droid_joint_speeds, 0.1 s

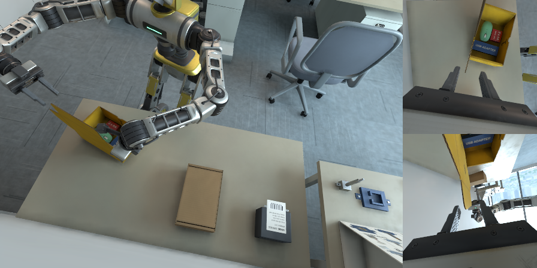R joints 88 40 -76 63 142 -73 107, 569 -120 299, 4 90 -43, -100 1 -6, 45. L joints 91 36 -78 64 106 -88 -58, 571 178 219, 4 -42 -91, -100 -5 -3, 45. Torso joints 339. Base. Camera 727 512 916, -45 -16 -88, -49 87 9

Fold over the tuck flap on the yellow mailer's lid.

[-0.09, -0.15, -0.01, 0.12, -0.10, 0.26, 0.08, 0.59, -0.15, -0.05, -0.01, 0.02, -0.07, 0.15, 0.01, 0.59, 0.000, 0.000, 0.000, 0.00]
